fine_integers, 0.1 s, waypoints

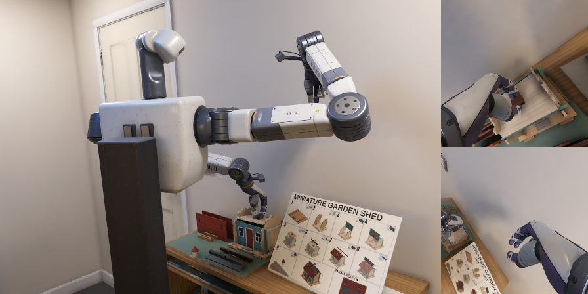R 364 -424 588, 0 0 -100, 100 0 0, 14, tips 15 32 124, 23 61 126, 6 61 125, -10 40 66, -21 39 59. L 472 -173 145, -14 5 -99, -90 41 15, 16, tips 16 -32 124, 24 -63 125, 7 -63 125, -10 -43 56, -22 -42 51. Base. Camera -943 -630 668, 91 39 -15, 38 -92 -7
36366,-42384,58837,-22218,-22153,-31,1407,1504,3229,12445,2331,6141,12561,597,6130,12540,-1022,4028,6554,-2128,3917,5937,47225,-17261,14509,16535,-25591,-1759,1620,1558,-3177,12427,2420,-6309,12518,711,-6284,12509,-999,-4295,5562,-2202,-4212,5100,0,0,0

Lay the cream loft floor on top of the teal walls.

36387,-42381,58833,-22127,-22048,-73,1504,1421,3115,12461,2333,6212,12565,599,6193,12535,-1027,4028,6526,-2157,3916,5870,47369,-17298,13751,16675,-25832,-1234,184,1858,-5877,11427,2223,-5113,12136,511,-4684,11809,-1009,-4319,5538,-2166,-4216,5114,21,-68,-7
